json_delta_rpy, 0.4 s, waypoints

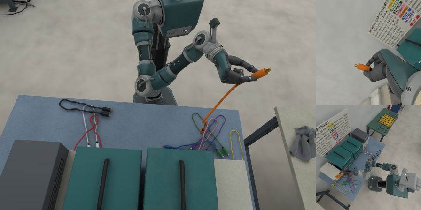R 601 37 618, 70 69 18, 70 -72 0, 5, tips 15 33 124, 15 63 125, 7 45 62, -10 43 56, -22 42 51. Base. Camera 869 -408 1108, -44 22 -87, 31 95 8

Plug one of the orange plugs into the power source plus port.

{"arm": {"position": {"x": 0.6, "y": 1.3, "z": 32.9}, "rotation": {"roll": 2.2, "pitch": -2.1, "yaw": -1.3}, "grip": 0.00, "thumb": {"thumb_x": 4.3, "thumb_y": 31.5, "thumb_z": -14.6}, "index": {"index_x": 6.1, "index_y": -31.3, "index_z": -15.1}, "middle": {"middle_x": 0.0, "middle_y": -0.5, "middle_z": 0.4}, "ring": {"ring_x": -0.1, "ring_y": 0.3, "ring_z": -0.2}, "little": {"little_x": 0.6, "little_y": -0.8, "little_z": 0.6}}, "base": {"forward": 0.1, "left": 0.0, "turn_left": 0.0}}
